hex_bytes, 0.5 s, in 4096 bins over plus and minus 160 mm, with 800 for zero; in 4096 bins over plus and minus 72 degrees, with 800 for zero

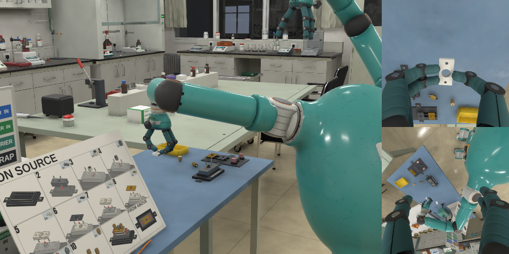R 342 60 1516, -23 97 -12, 48 1 -88, 126, tips 0 -75 146, 12 74 147, -12 74 147. L -116 471 1506, -1 100 0, -85 -1 53, 20, tips 0 20 129, 12 -17 131, -12 -17 130. Base. Camera 567, 0 24 97, 100 1 0

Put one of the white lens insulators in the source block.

8008008008008008000008008008008008008008008008004353988078017F27D6F62800800800800800800800800800800800800
